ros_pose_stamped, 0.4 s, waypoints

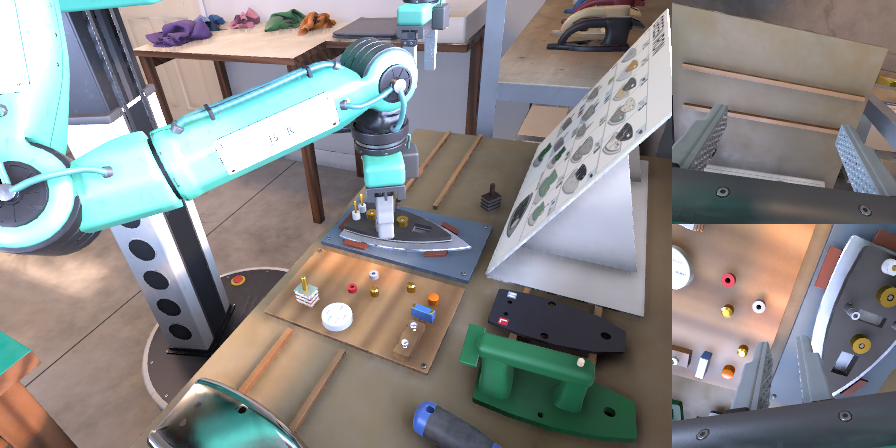R 472 -293 886, 0 0 -100, -16 99 0, 21. L 516 43 987, -1 0 -100, 33 94 0, 91. Base. Camera 528 -794 1254, -20 79 -58, 98 17 -11
right_pose: {position: {x: 0.4720, y: -0.2928, z: 0.8856}, orientation: {x: -0.082, y: 0.997, z: 0.000, w: 0.001}}
right_gripper: {position: 0.0210}
left_pose: {position: {x: 0.5156, y: 0.0434, z: 0.9870}, orientation: {x: -0.166, y: -0.986, z: -0.001, w: 0.005}}
left_gripper: {position: 0.0912}
base: {forward: 0.0000, left: 0.0000, turn_left: 0.000}

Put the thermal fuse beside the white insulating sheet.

right_pose: {position: {x: 0.5230, y: -0.3831, z: 0.8822}, orientation: {x: 0.167, y: 0.986, z: -0.003, w: -0.003}}
left_pose: {position: {x: 0.5155, y: 0.0435, z: 0.9870}, orientation: {x: -0.166, y: -0.986, z: -0.001, w: 0.005}}
